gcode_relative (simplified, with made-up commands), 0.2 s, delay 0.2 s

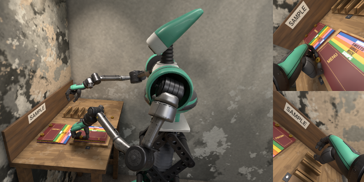R 606 -181 998, 33 6 -94, 93 17 34, 21, tips 15 29 125, 24 65 125, 6 65 125, -10 40 66, -21 39 60. L 455 90 888, -1 -1 -100, -98 21 1, 12, tips 17 -28 106, 18 -66 108, 6 -43 74, -10 -41 65, -22 -39 59. Base. Camera 144 908 1500, 2 -94 -35, -100 -4 6

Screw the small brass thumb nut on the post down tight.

T1 G91 G1 X0.0 Y0.0 Z0.0 A0.0 B0.0 C0.0 S21.7
T2 G91 G1 X-1.3 Y-0.6 Z1.3 A0.3 B-0.1 C22.7 S12.2
T2 M100 (index) -1.1 -0.8 0.1
